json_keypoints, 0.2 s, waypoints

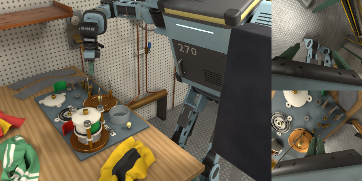R 363 -425 938, 6 -4 -100, -66 -75 -1, 7. L 154 222 708, 8 -29 -95, 37 -88 30, 110. Base. Camera 976 542 1487, -59 -63 -51, -72 69 -3
{"right": {"points": [356.0, -420.3, 1057.7, 372.0, -415.1, 938.1, 354.1, -435.4, 937.9]}, "left": {"points": [143.6, 256.6, 822.4, 177.7, 164.5, 727.7, 129.4, 278.6, 688.5]}, "base": [0.0, 0.0, 0.000]}

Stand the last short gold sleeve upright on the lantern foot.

{"right": {"points": [338.7, -436.6, 1052.2, 365.3, -419.3, 934.0, 350.4, -465.1, 933.8]}, "left": {"points": [143.3, 256.4, 822.3, 177.4, 164.2, 727.6, 129.2, 278.4, 688.3]}, "base": [-0.2, -0.2, 0.000]}
